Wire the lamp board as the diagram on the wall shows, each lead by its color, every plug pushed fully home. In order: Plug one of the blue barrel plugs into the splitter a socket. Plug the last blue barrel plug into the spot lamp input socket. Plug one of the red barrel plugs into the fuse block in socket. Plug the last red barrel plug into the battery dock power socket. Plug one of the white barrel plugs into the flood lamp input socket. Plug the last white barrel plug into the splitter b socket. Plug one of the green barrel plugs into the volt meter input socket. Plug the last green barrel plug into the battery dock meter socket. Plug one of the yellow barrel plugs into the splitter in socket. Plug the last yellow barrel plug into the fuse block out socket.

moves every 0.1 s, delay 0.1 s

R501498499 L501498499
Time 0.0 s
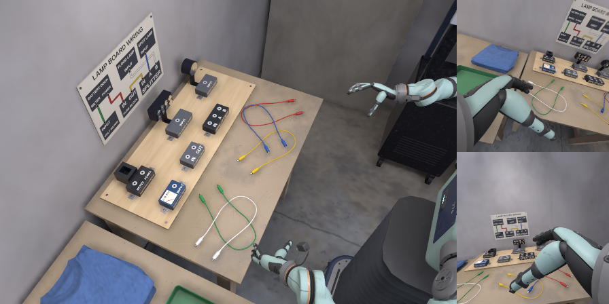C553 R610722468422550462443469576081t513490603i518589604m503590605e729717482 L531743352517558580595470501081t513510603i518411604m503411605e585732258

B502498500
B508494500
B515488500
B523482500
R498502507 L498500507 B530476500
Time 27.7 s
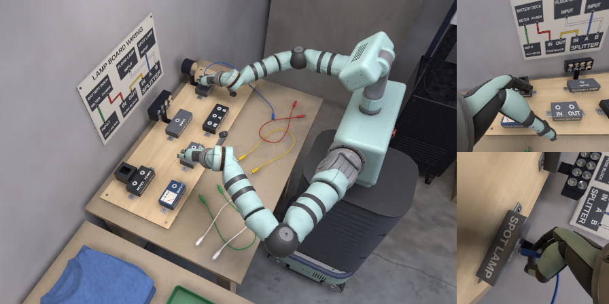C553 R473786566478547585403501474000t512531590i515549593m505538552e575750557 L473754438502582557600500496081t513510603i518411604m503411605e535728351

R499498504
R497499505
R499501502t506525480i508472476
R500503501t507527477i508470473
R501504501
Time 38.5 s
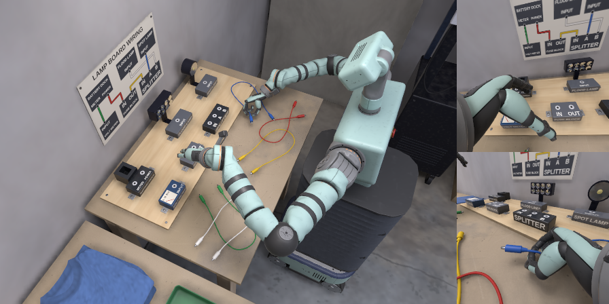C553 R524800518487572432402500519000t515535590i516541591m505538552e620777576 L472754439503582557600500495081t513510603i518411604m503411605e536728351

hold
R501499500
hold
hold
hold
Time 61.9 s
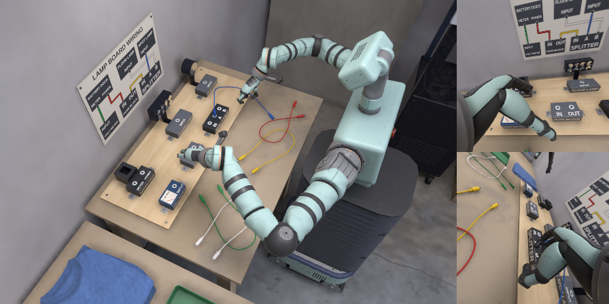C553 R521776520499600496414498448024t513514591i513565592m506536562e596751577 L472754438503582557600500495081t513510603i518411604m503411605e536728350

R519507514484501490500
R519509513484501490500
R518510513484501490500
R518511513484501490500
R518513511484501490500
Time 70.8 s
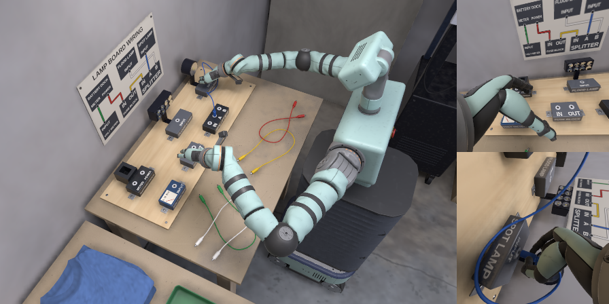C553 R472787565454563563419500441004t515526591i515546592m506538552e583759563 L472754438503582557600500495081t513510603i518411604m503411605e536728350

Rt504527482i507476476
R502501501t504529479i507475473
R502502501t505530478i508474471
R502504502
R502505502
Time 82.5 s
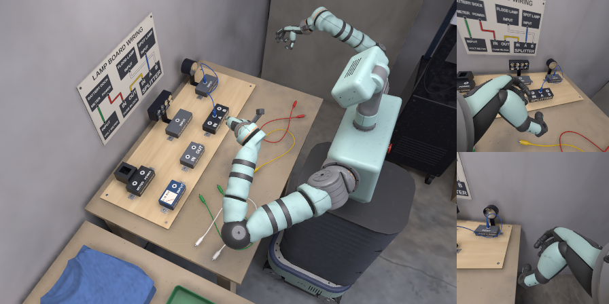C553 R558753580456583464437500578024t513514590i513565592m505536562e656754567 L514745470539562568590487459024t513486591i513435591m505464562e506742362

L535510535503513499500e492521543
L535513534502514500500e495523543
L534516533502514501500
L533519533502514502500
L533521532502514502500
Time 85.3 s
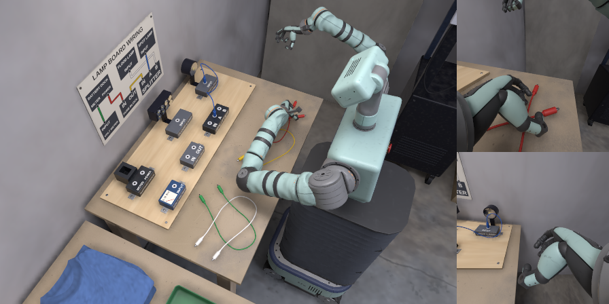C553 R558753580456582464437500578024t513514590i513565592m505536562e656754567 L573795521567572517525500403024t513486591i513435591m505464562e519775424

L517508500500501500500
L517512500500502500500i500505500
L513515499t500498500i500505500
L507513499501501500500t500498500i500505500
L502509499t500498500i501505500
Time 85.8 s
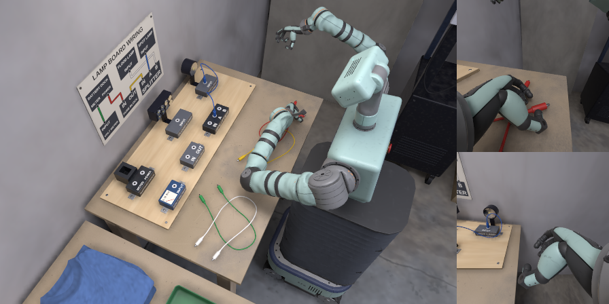C553 R558753580456582464437500578024t513514590i513565592m505536562e656754567 L579801522568572515522500402017t514482591i514441591m505464562e522779426

Lt501496500i501505500
Li501505500
L501499499t500496500i500505500
Lt500496499i500505500
Lt500496499i500505500
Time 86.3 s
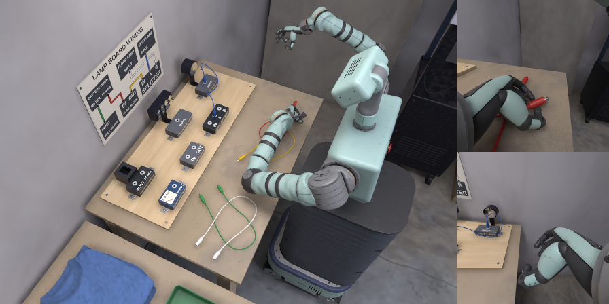C553 R558753580456583464437500578024t513514590i513565592m505536562e656754567 L580804522568572515521501402010t515478591i515448592m505464562e523780425

Lt500496500i500505500
Lt500501500i500501500
Lt501489495i502511493m500500499
Lt503477486i505520483m500500497
Lt505471478i506524475
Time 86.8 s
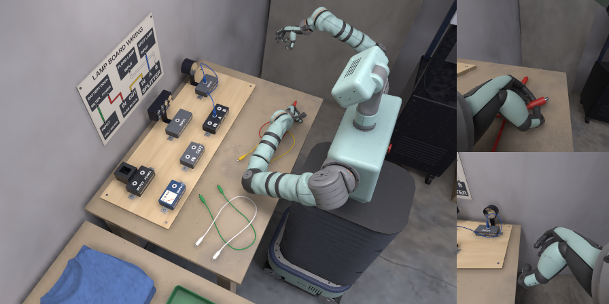C553 R558753580456582464437500578024t513514590i513565592m505536562e656754567 L580804522568572515521500402005t514475591i515453592m505464562e523780426

Li504524476m500500497
Lt505473481i506524479m500500497
L500497498t504477485i505522482
L498486497500500501500t503481488i505520485m500500497
L496473496500501502500t502485491i504517488
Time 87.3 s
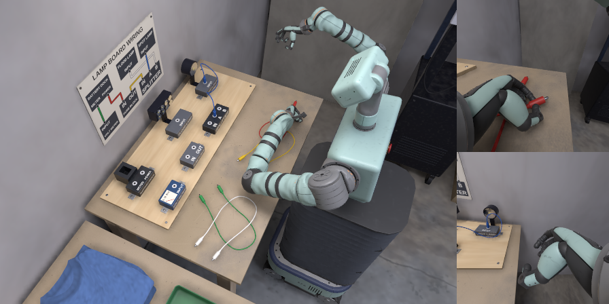C553 R558753580456582464437500578024t513514590i513565592m505536562e656754567 L580804522568572515521500402001t515472590i515453592m505463557e523780425

L488463492500502508500t502486492i504516489m500500498e484475504
L479457488500502514500t502485491i504517488m500500498
L472459484500503517500t503481489i505519485m500500498
L468464482500504518500t503478486i505521482m500499498
L464469480500504519500t504476483i506523479
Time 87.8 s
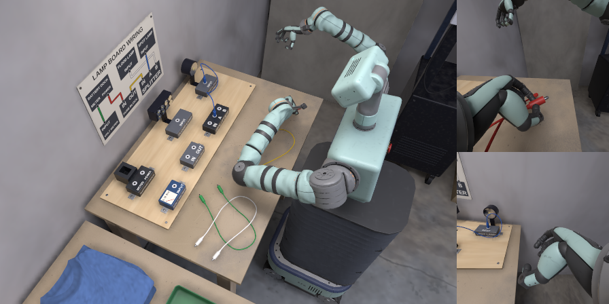C553 R558753580456582464437500578024t513514590i513565592m505536562e656754567 L572787518557581514519504402001t515472590i515453592m505463554e513765426

L462473479500503519500t504474480i507525476
L460477478500503519500t505471477i508526472
L459479477499504519500i508526473
L458482477499504519500t505472478
L457484476500503519500
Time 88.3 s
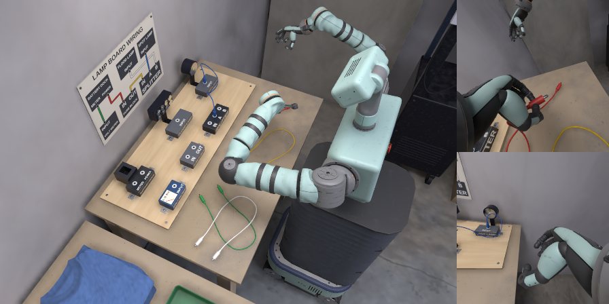C553 R558753580456582464437500578024t513514590i513565592m505536562e656754567 L548772507522597511509510401001t515472590i515453592m505462553e503746415

L456486476500503519500
L456488476500504518500e495491472
L456490476500504518500
L456493476500503519500
L456494476500503519500
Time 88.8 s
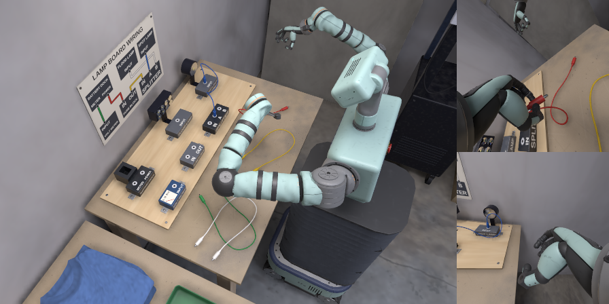C553 R558753580456582464437500578024t513514590i513565592m505536562e656754567 L522766494489599512498512401001t516472590i515453592m505462553e499738399

L456495475499503519500t503475482i507525477
L456497475499503519500t503478485i506522481m500499498
L456499476500503519500t502482489i505519485
L456501476500503519500t501486492i504516488
L456503475500503519500i503515489
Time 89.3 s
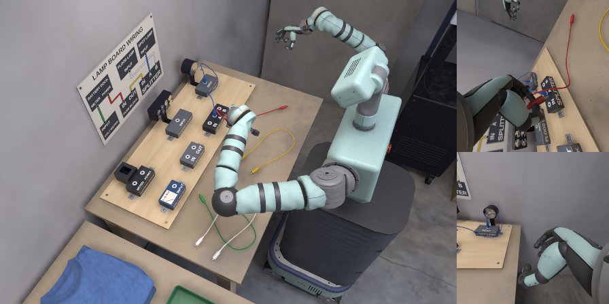C553 R558753580456582464437500578024t513514590i513565592m505536562e656754567 L499764483459590513489509401001t515472590i515454592m505462552e500738382

L456507475501503519500m500500501
L456510476501503519500
L457515476500503519500t503482490i504517487
L460520477500502517500t503479487i504520484
L468524482500502512500t504476484i505522481
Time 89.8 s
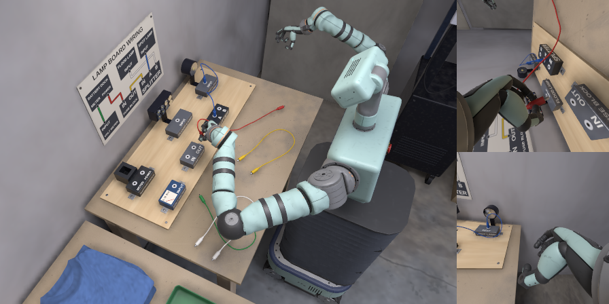C553 R558753580456582464437500578024t513514590i513565592m505536562e656754567 L474768470431570517481505402003t514473590i516454592m505462552e504743366

L477525487500501507500t505474482i506523478m500501501
L487522492
L495516496t504478486i505521483m500500499
L499509498t503481489i504518486
L501503499t502485492i503514490
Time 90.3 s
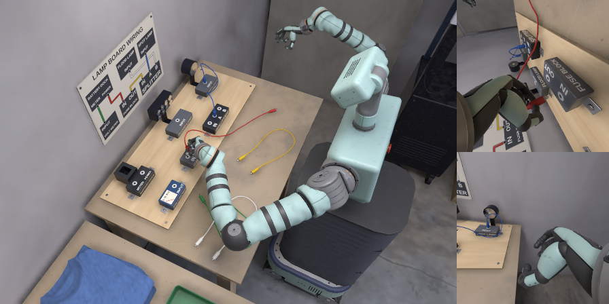C553 R558753580456583464437500578024t513514590i513565592m505536562e656754567 L459781463421559519478502403002t514473590i516454592m505462552e507750362

Lt503485492
L501499499
hold
Lm500500501
hold
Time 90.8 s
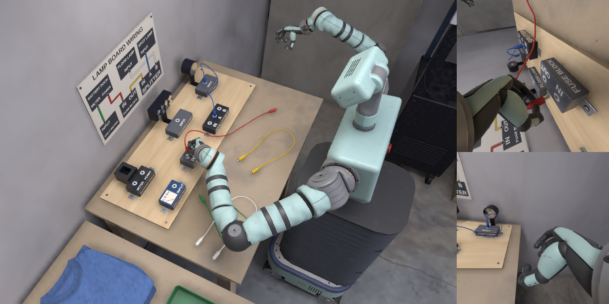C553 R558753580456583464437500578024t513514590i513565592m505536562e656754567 L459782463421559519478502403003t514473590i516454592m505462551e507751362

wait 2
L500501499501500504500
L500503498501500507500
L500505497502500507500
L500505497502500507500
L500505498
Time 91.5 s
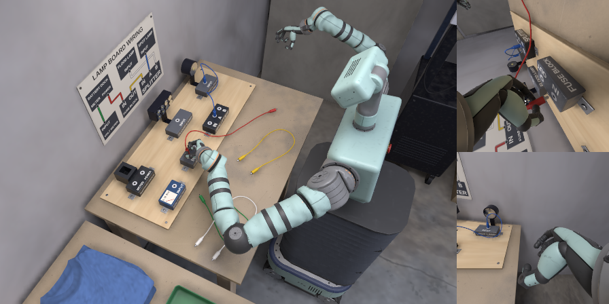C553 R558753580456582464437500578024t513514590i513565592m505536562e656754567 L459783463418553520478501403003t514473590i516454592m505462552e508756361

L501505499
L501504499500500501500
L501502499
L500502499t504482490i504517487
Lt504479488i504519485
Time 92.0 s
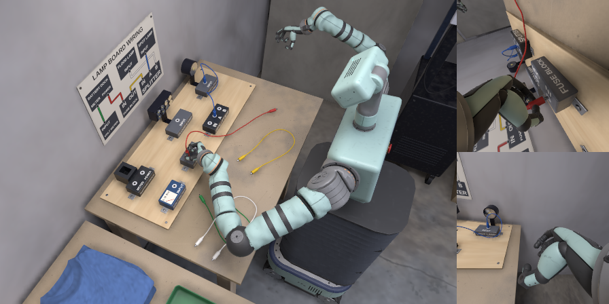C553 R558753580456582464437500578024t513514590i513565592m505536562e656754567 L459786463415548520477501403003t514473590i516454592m505462552e510759361

Lt505476485i506521482
Lt505474482i506523479
Lt506471478i507525474
L501498499
L501495498
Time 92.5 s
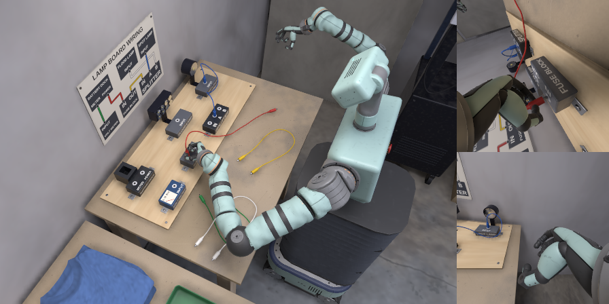C553 R558753580456582464437500578024t513514590i513565592m505536562e656754567 L459786463415548520477501403002t513473590i516454592m505462552e510759361

L502494497
L503496497t505474482i506524478
L502500497t504478485i505522481m500500499
L501502498t504481489i505519486m500499498
L501503499t503485492i503515489m500500499
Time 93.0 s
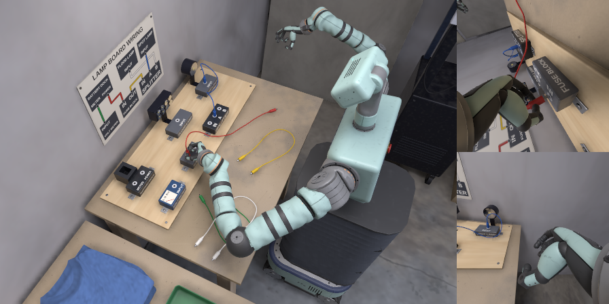C553 R558753580456583464437500578024t513514590i513565592m505536562e656754567 L459785462415548520477501403002t515472590i516454592m505462552e510759360

L501503500t502486493i503515490
Lt503484491i504516488m500501501
Lt504481489i504518486
Lt505478486i505520483m500500501
Lt505475483i506522480m500500501
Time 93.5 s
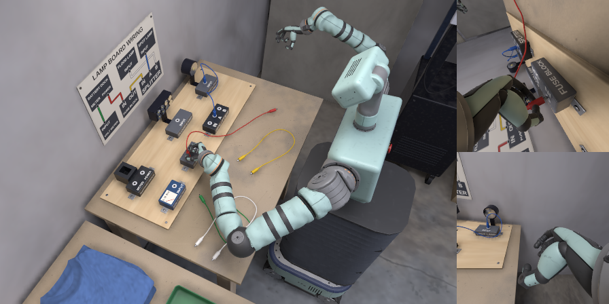C553 R558753580456582464437500578024t513514590i513565592m505536562e656754567 L460786462415548520477501403002t514473590i516454592m505462551e510759360

Lt506472479i507525475
L500498499t506471478i507525474
L500495499
L498495501
L497496503t505474482i507524478
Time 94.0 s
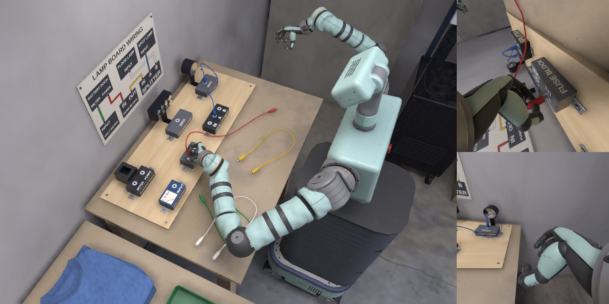C553 R558753580456583464437500578024t513514590i513565592m505536562e656754567 L459786462415549520477501403001t515472590i516454592m505462552e510759360

L498499503t504478485i506522481m500499499
L500502501t503481489i505519486m500499498
L501503499t502485492i504515489
L500502499t502486493i503514490m500501500
L500502499t503483490i504517487m500501501
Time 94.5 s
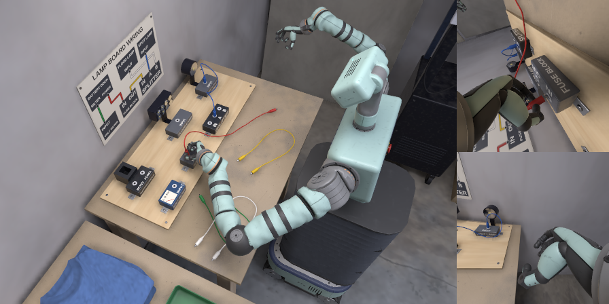C553 R558753580456582464437500578024t513514590i513565592m505536562e656754567 L458786463415548520477501403002t515472590i516454592m505461551e509759362

Lt503479487i505519484
Lt504477485i506521481m500500501
Lt504474483i506523479
L500501498t505471478i507525474m500500501
L500498498
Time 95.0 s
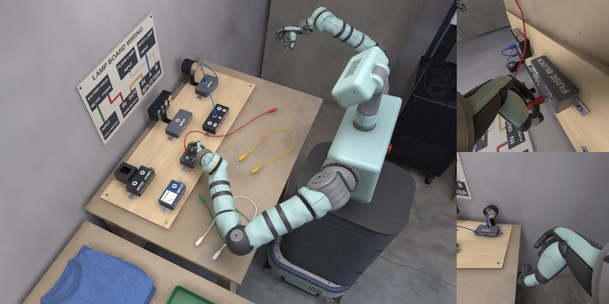C553 R558753580456582464437500578024t513514590i513565592m505536562e656754567 L458786463415548520477501403002t514472590i516454592m505462552e509759362

L501495498
L503494499
L505496499t505474481i507524477
L504500498t504478485i506522481m500499498
L502502498t503481489i504519485
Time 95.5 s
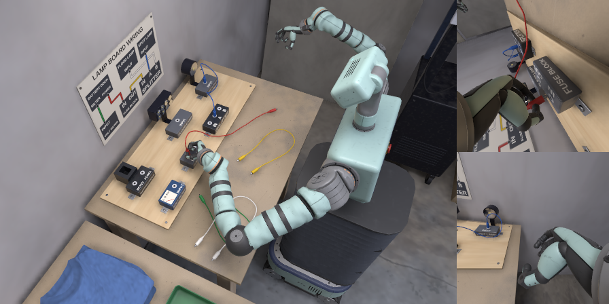C553 R558753580456583464437500578024t513514590i513565592m505536562e656754567 L459785463415548520477501403001t515472590i516454592m505462552e509759362

L501503499t502485492i504515489
L500503499t502486493i503515490m500500501
Lt503484491i504516488m500501501
Lt503481489i504518486
Lt504478487i505520483m500501501
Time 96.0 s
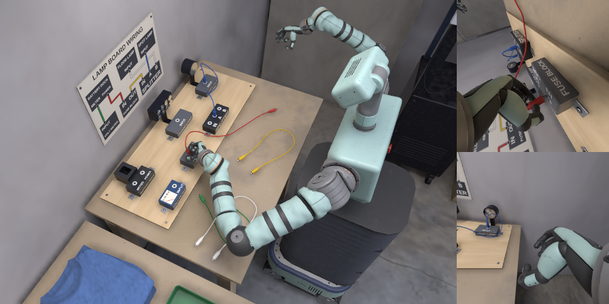C553 R558753580456582464437500578024t513514590i513565592m505536562e656754567 L459786463415548520477501403002t515473590i516454592m505462552e510760361

Lt504475484i506522480m500500501
Lt505472480i507525476
L501499499t505471478i507525474
L501495499
L498494498t505472479
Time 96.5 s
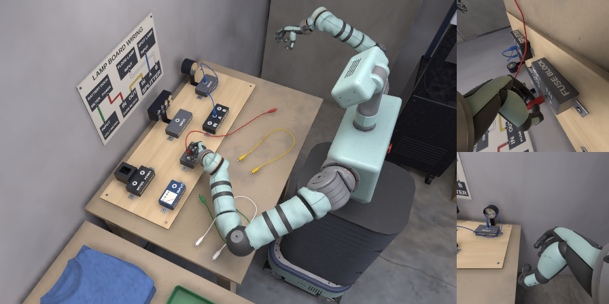C553 R558753580456582464437500578024t513514590i513565592m505536562e656754567 L459786463415548520477501403002t515472590i516454592m505462553e510760361

L496496495t504475482i506524478m500500499
L497499495t504479486i506521482m500499498
L499502497t503482490i504518486
L501503499t502486493i503515490
L501503500m500500501
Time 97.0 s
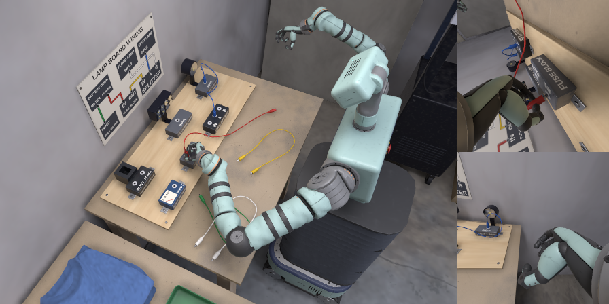C553 R558753580456583464437500578024t513514590i513565592m505536562e656754567 L458786462415548520477501403002t515472590i516454592m505461551e510758361

Lt503484491i504517488m500501501
Lt504480488i505519484
Lt504477486i505521482m500501501
Lt505475483i506523479
Lt505472479i507525475
